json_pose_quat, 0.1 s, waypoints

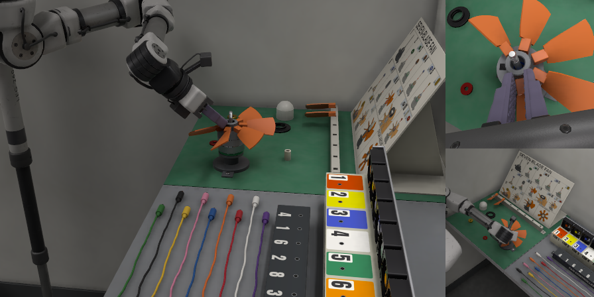R 699 6 938, 59 39 -71, 55 -84 -1, 11. Base. Camera 909 -1207 1437, -15 90 -42, 99 16 -1
{"arm": {"position": [0.699, 0.006, 0.938], "rotation": [0.112, -0.886, -0.263, -0.366], "gripper": 0.011}, "base": [0.000, 0.000, 0.000]}

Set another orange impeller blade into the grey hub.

{"arm": {"position": [0.700, 0.005, 0.938], "rotation": [0.128, -0.873, -0.301, -0.361], "gripper": 0.021}, "base": [-0.001, -0.001, 0.000]}
